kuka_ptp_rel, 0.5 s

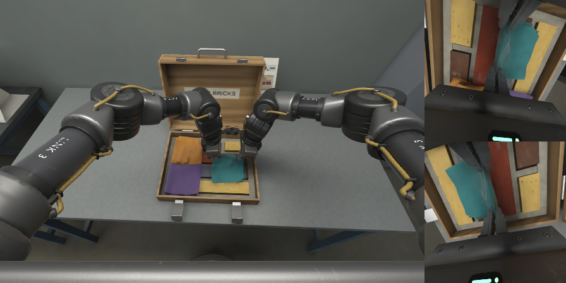R joints 73 17 -104 76 -59 -6 59, 542 -116 92, 1 17 -99, 100 -4 0, 5. L joints 74 -4 -109 58 -58 0 61, 545 -22 91, 0 -17 -99, -100 3 0, 3. Torso joints 936. Base. Head 0 54. Camera 123 0 782, 58 0 -81, 0 -100 0

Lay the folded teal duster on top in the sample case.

R: PTP_REL {A1 -0.71, A2 -1.50, A3 -0.62, A4 -5.05, A5 1.16, A6 1.74, A7 -2.97}
R: GRIP(0.0)
L: PTP_REL {A1 -0.95, A2 -2.12, A3 -1.39, A4 -6.63, A5 1.08, A6 2.84, A7 -3.31}
L: GRIP(0.0)
